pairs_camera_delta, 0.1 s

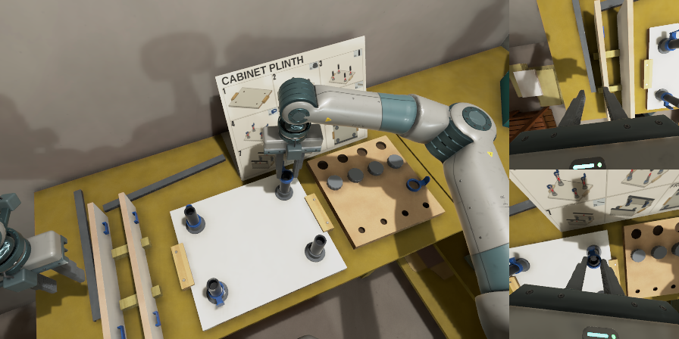R 86 8 816, 1 54 84, 100 -5 2, 32. L -386 227 631, 1 54 84, 93 -32 19, 44. Base. Camera 817, -1 -54 -84

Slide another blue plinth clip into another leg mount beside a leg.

R: position x=+0 y=+11 z=+16 rotation rx=-0.1 ry=+0.0 rz=+0.0 | base forward=+0 left=+0 turn_left=+0.0
